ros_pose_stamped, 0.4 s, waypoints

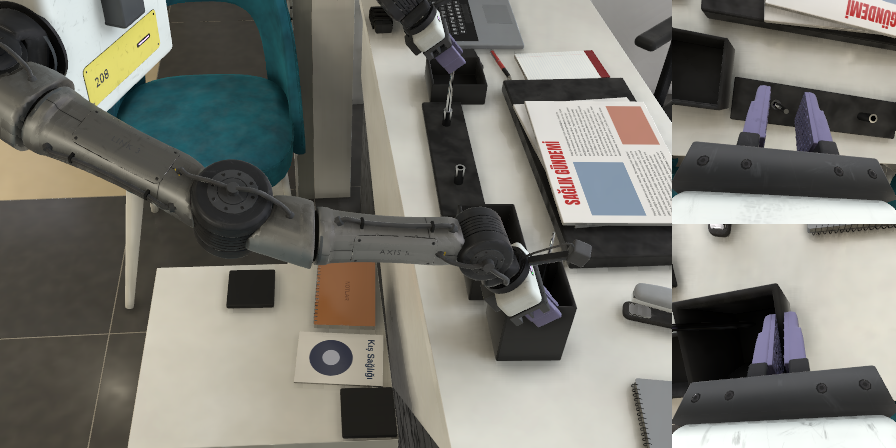R 806 -110 861, 59 23 -78, 36 -93 0, 6. L 531 427 920, 60 24 -76, 37 -93 0, 28. Base. Camera 782 -916 1707, -25 70 -67, 94 35 1
right_pose: {position: {x: 0.8063, y: -0.1099, z: 0.8610}, orientation: {x: -0.927, y: -0.174, z: -0.327, w: 0.062}}
right_gripper: {position: 0.0059}
left_pose: {position: {x: 0.5315, y: 0.4266, z: 0.9199}, orientation: {x: -0.923, y: -0.174, z: -0.338, w: 0.065}}
left_gripper: {position: 0.0284}
base: {forward: 0.0000, left: 0.0000, turn_left: 0.000}

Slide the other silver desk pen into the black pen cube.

right_pose: {position: {x: 0.8065, y: -0.1099, z: 0.8610}, orientation: {x: -0.927, y: -0.173, z: -0.327, w: 0.062}}
right_gripper: {position: 0.0000}
left_pose: {position: {x: 0.5422, y: 0.4316, z: 0.9125}, orientation: {x: -0.921, y: -0.175, z: -0.341, w: 0.064}}
left_gripper: {position: 0.0004}
